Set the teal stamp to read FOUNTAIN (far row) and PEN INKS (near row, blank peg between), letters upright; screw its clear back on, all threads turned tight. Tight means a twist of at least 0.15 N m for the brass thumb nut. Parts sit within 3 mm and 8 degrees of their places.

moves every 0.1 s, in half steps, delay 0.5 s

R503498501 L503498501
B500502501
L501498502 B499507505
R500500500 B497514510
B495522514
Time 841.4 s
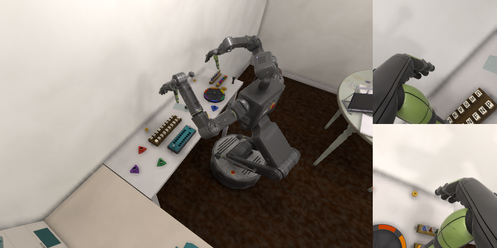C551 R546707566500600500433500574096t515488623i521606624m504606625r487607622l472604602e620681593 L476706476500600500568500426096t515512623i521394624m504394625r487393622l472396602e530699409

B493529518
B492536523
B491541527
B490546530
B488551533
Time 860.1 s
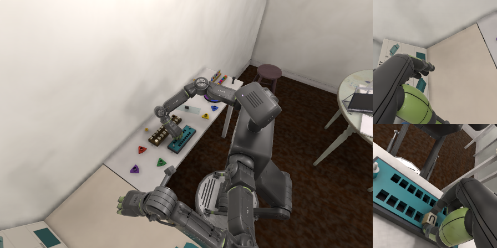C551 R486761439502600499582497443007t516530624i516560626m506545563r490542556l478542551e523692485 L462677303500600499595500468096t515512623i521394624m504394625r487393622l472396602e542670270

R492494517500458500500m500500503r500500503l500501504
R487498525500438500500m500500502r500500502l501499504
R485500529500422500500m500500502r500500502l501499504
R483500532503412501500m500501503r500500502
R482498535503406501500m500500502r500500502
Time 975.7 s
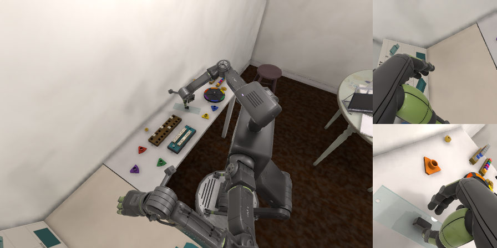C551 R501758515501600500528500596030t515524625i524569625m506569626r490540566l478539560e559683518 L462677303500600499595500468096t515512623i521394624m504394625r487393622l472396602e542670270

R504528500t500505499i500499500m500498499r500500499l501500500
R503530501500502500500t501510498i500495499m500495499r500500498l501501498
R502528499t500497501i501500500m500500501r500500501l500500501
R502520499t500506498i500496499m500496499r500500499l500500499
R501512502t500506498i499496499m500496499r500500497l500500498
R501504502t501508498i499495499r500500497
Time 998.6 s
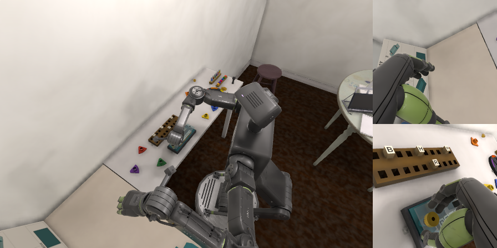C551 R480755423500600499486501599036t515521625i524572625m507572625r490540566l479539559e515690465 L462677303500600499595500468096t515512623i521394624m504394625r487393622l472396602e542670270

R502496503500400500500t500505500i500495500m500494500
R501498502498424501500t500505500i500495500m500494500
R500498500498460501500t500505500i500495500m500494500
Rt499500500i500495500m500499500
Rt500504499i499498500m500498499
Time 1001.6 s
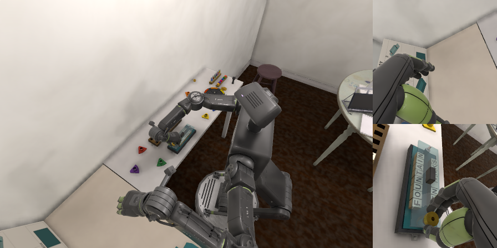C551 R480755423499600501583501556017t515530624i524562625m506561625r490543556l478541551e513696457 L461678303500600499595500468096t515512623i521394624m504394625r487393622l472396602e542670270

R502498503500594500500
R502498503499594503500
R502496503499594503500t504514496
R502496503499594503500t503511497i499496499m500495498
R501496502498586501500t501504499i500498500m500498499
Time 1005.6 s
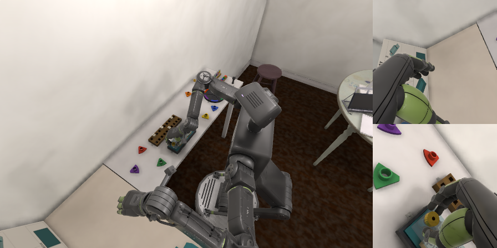C551 R481755423501600500402501520028t515525624i524569625m506568626r490540566l478539560e527684491 L462677303500600499595500468096t515512623i521394624m504394625r487393622l472396602e542670270

R501498502500514500500t500505499i499499500m500497500r500500499
R503500501500542500500t501510498i499497499m500494499r500500497l501500497
R503500501500566500500t500507499i499498499m500496499
R503498501500584500500t501507499i499497499r500500497
R502498499500592500500t502507498i499496498m500496498r500500497l501500497
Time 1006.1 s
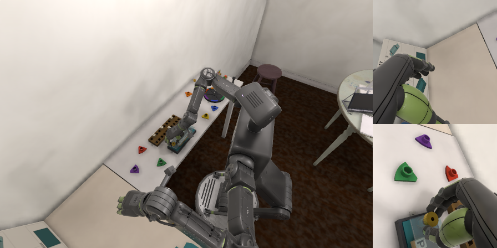C551 R481755423501600500402501478020t515528625i524563625m506563625r490540566l478539560e532684497 L462677303500600499595500468096t515512623i521394624m504394625r487393622l472396602e542670270

R503500501500594500500t502509498m500495498r500500497
R503500501500594500500t502511497i499495499m500494498r500500497
R503498501500596500500t502512496i499494498m500494497r500500497l500500498
R503498501499594498500l500500498
R503500501499594498500r500501498l500501498
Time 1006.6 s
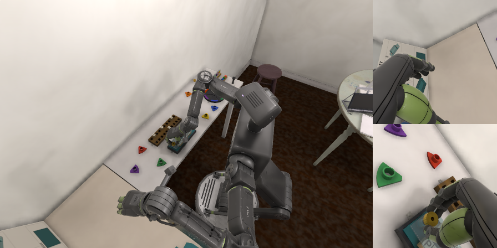C551 R481755423501600499401501513018t514530624i524563625m506562625r490540563l479539557e526685489 L462677303500600499595500468096t515512623i521394624m504394625r487393622l472396602e542670270

R503498501499594498500
R503498501502594499500
R503500501502594499500r499501499l500501499
R503498501500594500500
R504498502500594500500
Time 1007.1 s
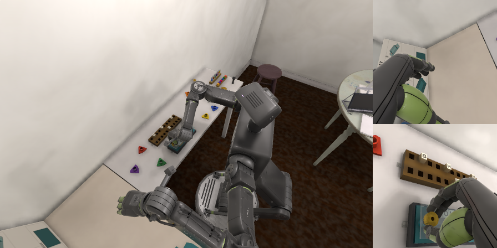C551 R480755423499600499454501589017t514530624i523562625m506561625r491540559l479539553e517690471 L462677303500600499595500468096t515512623i521394624m504394625r487393622l472396602e542670270

R504498502500592500500t502512497m499494498r500501499l500501499
R504498502500592500500
R504498502498592501500
R502498503498594501500
R502498503500594500500i500495499r500501499
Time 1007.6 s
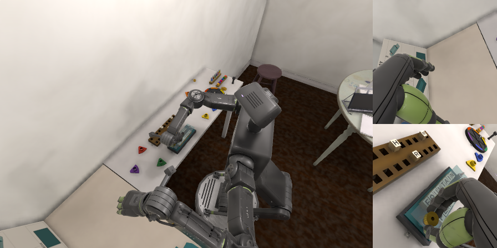C551 R480755423500600500531500595017t515530624i523562625m507561624r490541557l479541552e514694458 L461677303500600499595500468096t515512623i521394624m504394625r487393622l472396602e542670270

R504498502500594500500
R502498503500594500500
R502498503500594500500
R502498503500592500500
R502498503500592500500
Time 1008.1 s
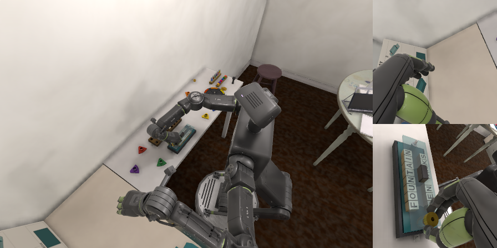C551 R480755423499600500596501529017t515530624i523562624m506561625r490542556l478542551e514697458 L461677303500600499595500468096t515512623i521394624m504394625r487393622l472396602e542670270

R502498503501594502500
R502498503499594503500
R502496503499592503500t503509498i499497499m500496498
R502496503501582502500t501502500i500499500m500499500
R502498503501570502500t500498500i500501500m500501500
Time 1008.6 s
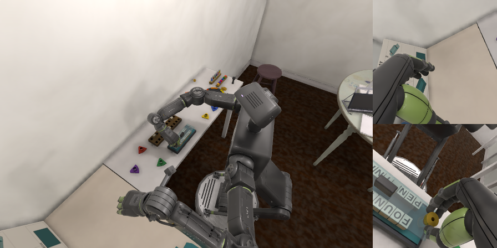C551 R480755423500600502588500453017t514530624i524562625m506561625r490543556l478542551e517700473 L462677303500600499595500468096t515512623i521394624m504394625r487393622l472396602e542670270

R503498501499540503500t500496500i500503500m500503500
Rt500495500i500505500m500506500r500500501
Rt501493500i500508500m500509500r500497503l500499501
Rt501495500m500507500r500498506l500498505
Rt501500500i499502500m500501500r500499504l500499504
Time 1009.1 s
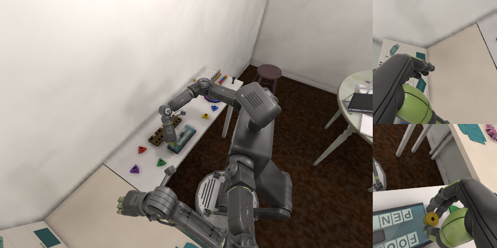C551 R480755423502600502516502401017t514530624i524563625m506562625r490543556l478542551e528699494 L462677303500600499595500468096t515512623i521394624m504394625r487393622l472396602e542670270

R504498502500478500500t500499500i499502500m500501500r500500506l501499506
R504498502500446500500
R503498501500416500500r500500504l501499504
R502498499501396502500l500500502
R503500498501386502500l500500501
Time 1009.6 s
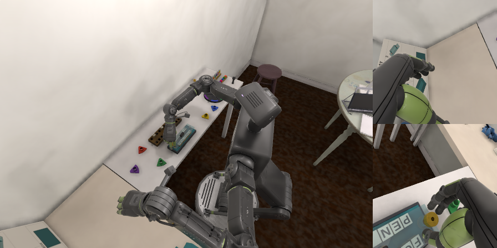C551 R480755423502600501498502400033t515522624i524570625m506571625r490540559l478541552e531697497 L461678303500600499595500468096t515512623i521394624m504394625r487393622l472396602e542670270

R504498500500382500500
R506498501500384500500
R504498502501382502500
R504498502501382502500
R503498501503384501500
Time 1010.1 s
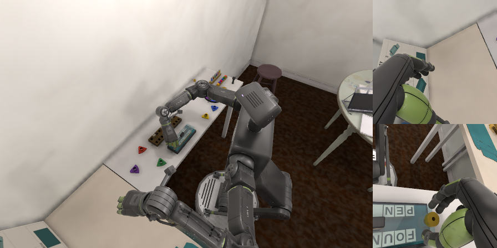C551 R480755424500600502551502414036t515522624i523572625m506572625r490540565l479539559e523700486 L461677303500600499595500468096t515512623i521394624m504394625r487393622l472396602e542670270

R503498501504382502500e491470453
R501498502502382503500
R502498503501382502500
R502498503500384500500e503486515
R501496502500384500500e505496530
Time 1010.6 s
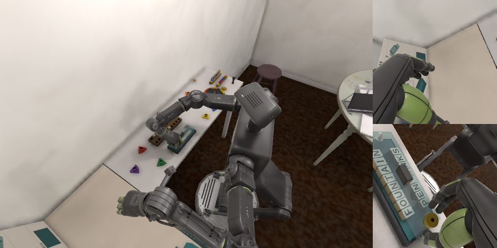C551 R481755423499600500600501505036t515522624i523572625m506572625r490540566l479539559e514699462 L462677303500600499595500468096t515512623i521394624m504394625r487393622l472396602e542670270

R503498501500384500500e508496542
R500496500501384502500e514462548
R501498502501384502500
R503498501500384500500
R503498501500384500500m501499500
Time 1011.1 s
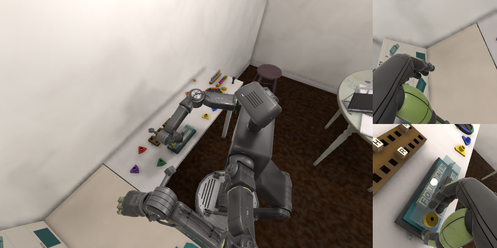C551 R480755423498600499541501591036t515522624i523572625m506572625r490540566l479539559e514691459 L462678303500600499595500468096t515512623i521394624m504394625r487393622l472396602e542670270

R502496503500384500500t500504500i500496500m501495500
R502496503500384500500
R501498502501394502500t500504500i500496500m500495500
R501498502499408503500t500503500i500496500m500495500
R501498502498438501500t500503500i500496500m500495500
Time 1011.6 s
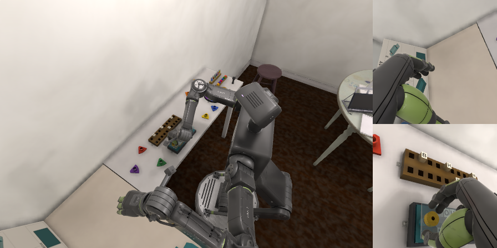C551 R480755423500600498447501585036t515522624i523572625m506572625r490540566l479539559e518684473 L462677303500600499595500468096t515512623i521394624m504394625r487393622l472396602e542670270

R501498502498472501500t500503500i500496500m500495500
Rt500503500i500496500m500500499
Rt500504500i500495500
R501498502499502498500t500504500i501500500m500501500
Rt501503499i500499499m500496499
